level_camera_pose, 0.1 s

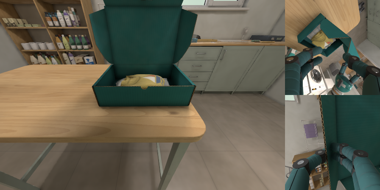R 14 -101 423, -1 36 93, -1 93 -36, 0, tips 0 -11 146, 12 3 145, -12 4 145. L -214 -130 397, 57 81 12, 51 -47 73, 42, tips 0 30 145, 12 -29 147, -12 -29 147. Base. Head 0 34. Camera 218, 0 57 82, 100 0 0
R503475356499536593499593464000t500500500i500500500m500500500 L447468349557581512551453573042t500500500i500500500m500500500 B500500500 E500500

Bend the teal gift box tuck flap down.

R503478359500537593500593463000t500520490i500488494m500490495
